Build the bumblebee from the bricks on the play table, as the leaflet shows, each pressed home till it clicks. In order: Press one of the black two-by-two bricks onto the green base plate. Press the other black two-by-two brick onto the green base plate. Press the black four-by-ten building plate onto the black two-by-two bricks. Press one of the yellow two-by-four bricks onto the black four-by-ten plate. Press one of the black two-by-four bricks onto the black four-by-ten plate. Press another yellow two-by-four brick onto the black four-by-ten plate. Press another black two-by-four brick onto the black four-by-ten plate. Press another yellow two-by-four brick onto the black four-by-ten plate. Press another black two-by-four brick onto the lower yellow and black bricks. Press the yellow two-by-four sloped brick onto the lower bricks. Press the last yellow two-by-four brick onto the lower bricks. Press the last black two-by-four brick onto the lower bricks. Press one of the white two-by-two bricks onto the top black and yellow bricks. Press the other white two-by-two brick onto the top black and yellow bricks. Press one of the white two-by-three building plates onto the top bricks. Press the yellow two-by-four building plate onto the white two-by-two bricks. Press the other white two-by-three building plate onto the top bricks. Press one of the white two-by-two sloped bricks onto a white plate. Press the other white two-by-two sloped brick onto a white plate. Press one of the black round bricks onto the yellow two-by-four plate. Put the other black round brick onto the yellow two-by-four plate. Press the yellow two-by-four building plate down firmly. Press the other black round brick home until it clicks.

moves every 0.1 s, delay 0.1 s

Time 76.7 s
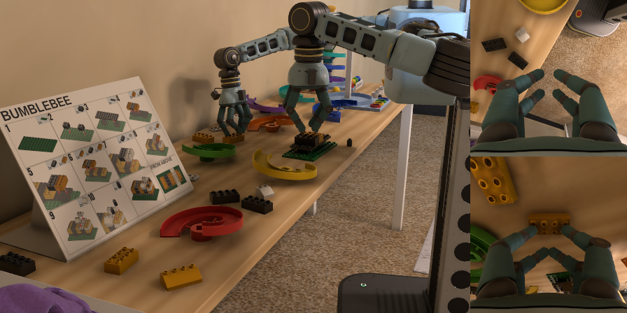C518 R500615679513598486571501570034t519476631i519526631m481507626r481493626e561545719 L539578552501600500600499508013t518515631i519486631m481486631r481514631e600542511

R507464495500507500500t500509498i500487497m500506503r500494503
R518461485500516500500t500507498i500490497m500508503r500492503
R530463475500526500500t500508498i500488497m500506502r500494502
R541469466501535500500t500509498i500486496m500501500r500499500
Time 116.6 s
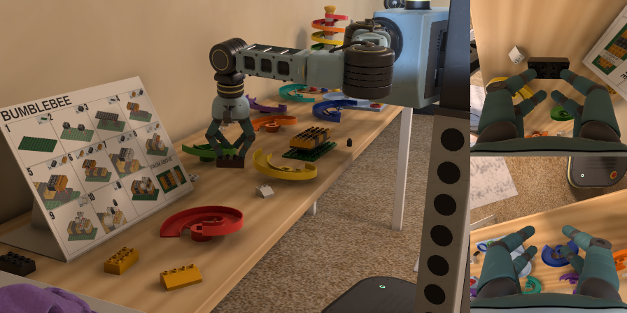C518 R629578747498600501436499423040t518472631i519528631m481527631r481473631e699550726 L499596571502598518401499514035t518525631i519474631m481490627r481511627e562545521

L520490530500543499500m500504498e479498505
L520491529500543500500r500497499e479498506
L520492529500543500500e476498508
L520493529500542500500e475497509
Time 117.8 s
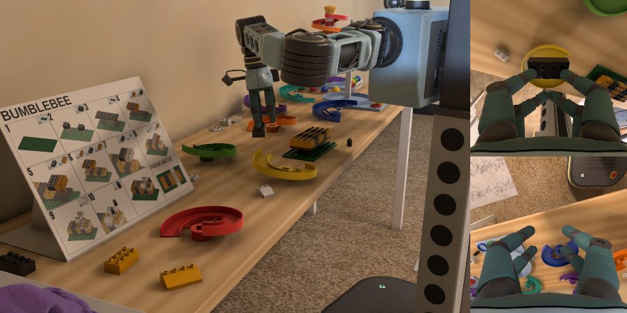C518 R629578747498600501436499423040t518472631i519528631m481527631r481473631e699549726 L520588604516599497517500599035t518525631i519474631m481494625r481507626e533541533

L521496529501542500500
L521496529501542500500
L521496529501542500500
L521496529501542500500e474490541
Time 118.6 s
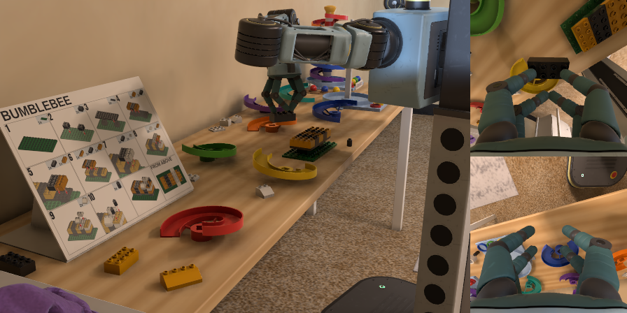C518 R629578747498600501436499423040t518472631i519528631m481527631r481473631e699550726 L534585626505599485594501533035t518525631i519474631m481494625r481507626e512535560

L523499531501542499500
L524501533501541500500
L526507536501537500500
L526514535501531499500
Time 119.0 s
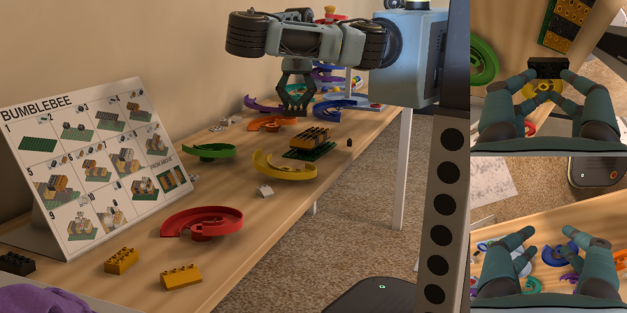C518 R629578747498600501436499423040t518472631i519528631m481527631r481473631e699550726 L541585637497599484598500481035t518525631i519474631m481494625r481507626e507533579

L520523526501521499500
L511529515501512499500
L504528505e501510510
L501522500
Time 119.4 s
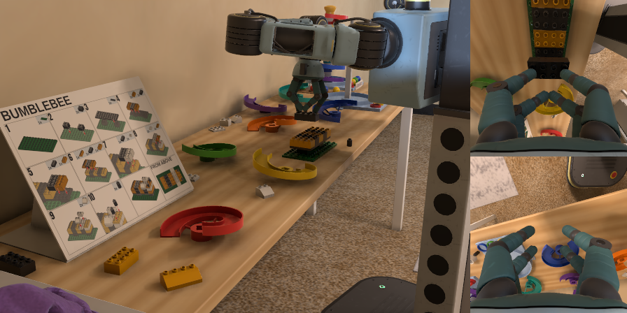C518 R629578747498600500436499423040t518472631i519528631m481527631r481473631e699550726 L549592648493599486588499453035t518525631i519474631m481494625r481507626e506536595

L500512499
hold
hold
L500500498
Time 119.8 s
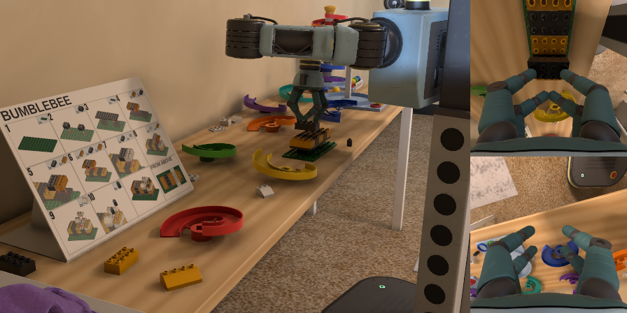C518 R629578747498600500436499423040t518472631i519528631m481527631r481473631e699550726 L549598648493599486587499452035t518525631i519474631m481494625r481507626e506537596

hold
hold
hold
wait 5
L500501497502500501500
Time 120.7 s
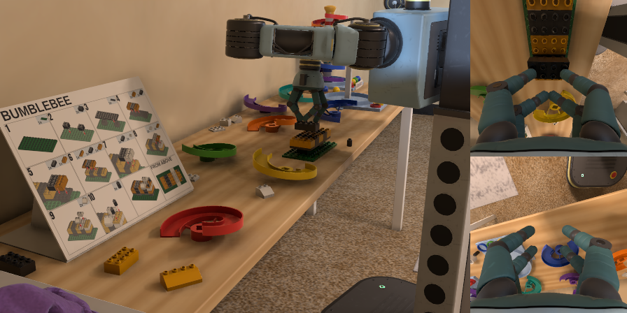C518 R629578747498600500436499423040t518472631i519528631m481527631r481473631e699550726 L549598648493599487588499452035t518525631i519474631m481494625r481507626e506538595

L500503496
L501505495503500501500
L500506496
L500508498
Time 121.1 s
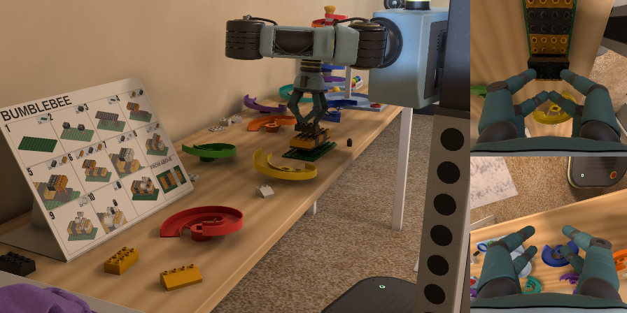C518 R629578747498600500436499423040t518472631i519528631m481527631r481473631e699550726 L549599647492599489588501452035t518525631i519474631m481494625r481507626e506538594

L500508499
L500508499
L500506498i500521493
L500506498t500490497i500516495m500497501r500503501
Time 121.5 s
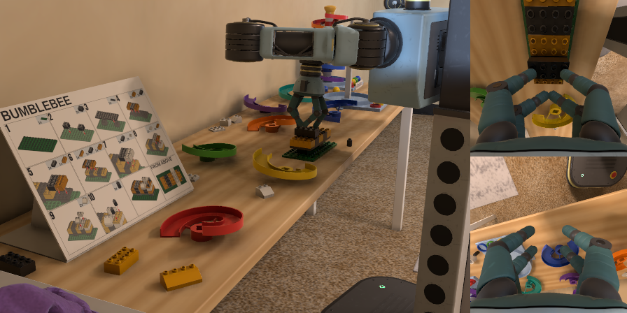C518 R629578747498600500436499423040t518472631i519528631m481527631r481473631e699550726 L549602647492599490588502452035t518525631i519474631m481494625r481507626e506539594

L500506498t500497499i500507498m500487504r500513504
L500508498t500502500i500499500m500480505r500519505
L500509498t500503501r500517504
L499510498t500503501i500499501m500489502
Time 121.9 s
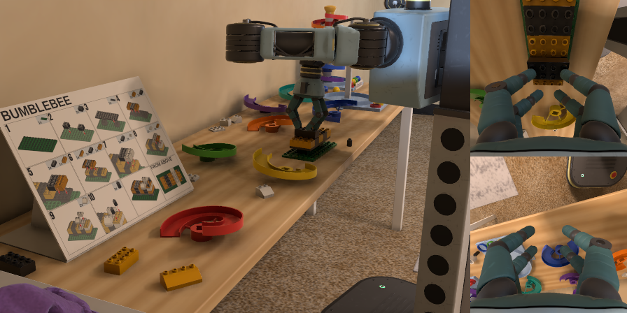C518 R629578747498600500436499423040t518472631i519528631m481527631r481473631e699550726 L549603647492599490588502452035t518525630i519473630m481480629r481520630e506540593

L499511497t500504502m500495501
L499513496
L499514497i500498501
Lt500505502
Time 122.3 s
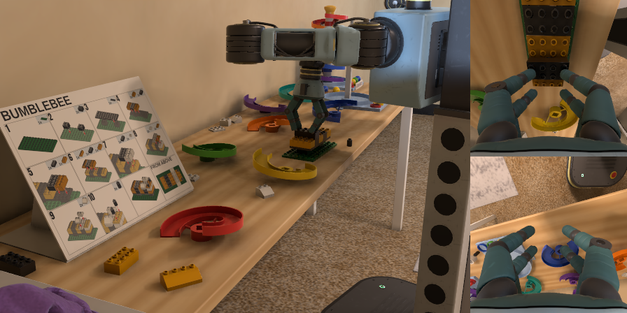C518 R630578747498600501436499423040t518472631i519528631m481527631r481473631e699550726 L549604647493599491588502452036t518525630i519473630m481473631r481527631e506541592

Lt500506502
Lt501507503i500499502
Lt501508503
Lt501509503
L499511498
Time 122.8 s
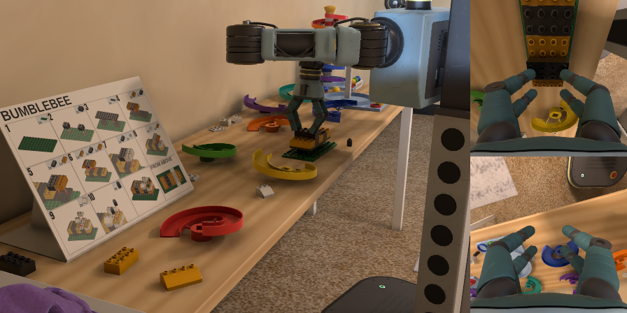C518 R630578747498600501436499423040t518472631i519528631m481527631r481473631e699550726 L549604647493599492588502452036t519524630i519473630m481473631r481527631e506541591

L499500499t500510503i500499502
L500486500
L500472500t500510503
L500460499499499501500t500506500i500493500m500494500r500506500
L495452495499498501500t500512498i500483499m500482500r500518500
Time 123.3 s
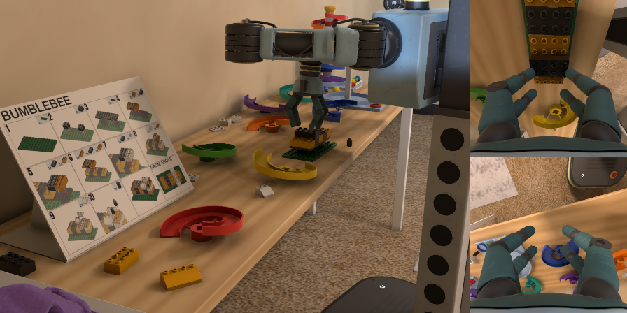C518 R629578747498600500436499423040t518472631i519528631m481527631r481473631e699550726 L549600647493599490588502452046t519534633i519472632m481473631r481527631e506539592

L487449489499496500500t500511498i500483499m500482500r500518500
L470457479499493500500e501483459
L455471468499491500500e505491443
L445487459499488500500
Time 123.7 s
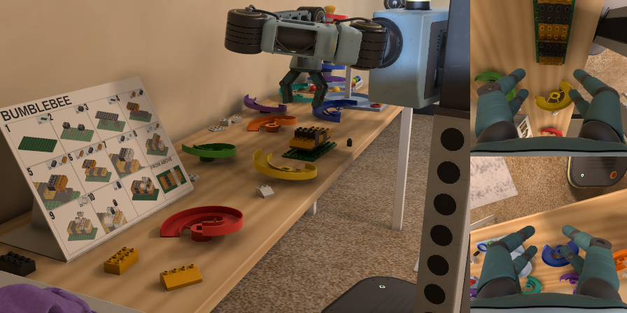C518 R629578747498600500436499423040t518472631i519528631m481527631r481473631e699550726 L546585645493599490589502454071t519545631i519458632m481458631r481542631e506532586

L443498454500487500500
L444505450499486500500
L446507448499486501500
L448507445499486501500
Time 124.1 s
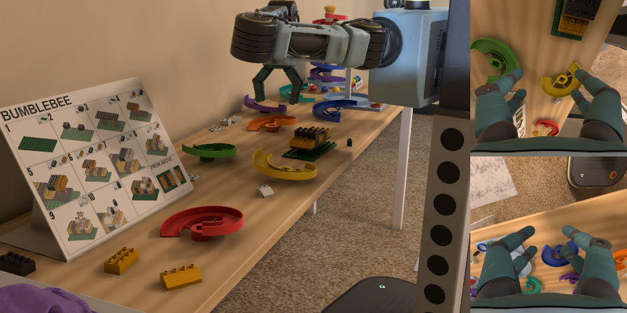C518 R629578747498600500436499423040t518472631i519528631m481527631r481473631e699550726 L525580629496599489595501470076t519546631i519454631m481454631r481546631e511535561

L450507443499487501500
L452507441499487501500
L454507440499486501500
L455508439499486501500
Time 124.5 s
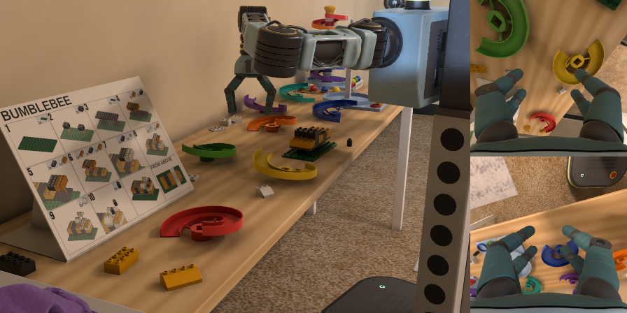C518 R629578747498600500436499423040t518472631i519528631m481527631r481473631e699550726 L507583609498599488599500486076t519546631i519454631m481454631r481546631e523539542

L457508438499486500500
Re500501500 L458508436498486500500e525506480
L459507435498486501500e521506485
L462507435499487501500
